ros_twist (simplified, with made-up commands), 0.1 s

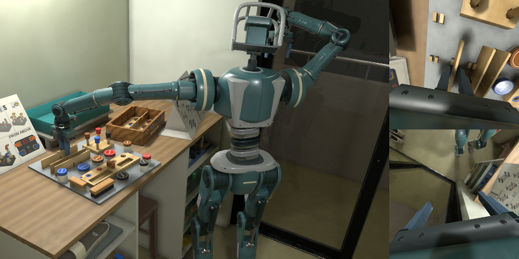R 319 -267 472, 0 0 -100, 0 100 0, 110. L 189 792 50, -1 0 -100, -73 -69 0, 21. Base. Camera -1299 623 869, 87 -26 -43, -25 -97 7

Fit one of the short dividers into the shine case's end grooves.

right_twist: {linear: {x: 0.000, y: 0.000, z: 0.000}, angular: {x: 0.00, y: 0.00, z: 0.00}}
right_gripper: {position: 0.110}
left_twist: {linear: {x: 0.000, y: 0.000, z: 0.000}, angular: {x: 0.00, y: 0.00, z: 0.00}}
left_gripper: {position: 0.000}
cmd_vel: {linear: {x: 0.000, y: 0.000}, angular: {z: 0.00}}
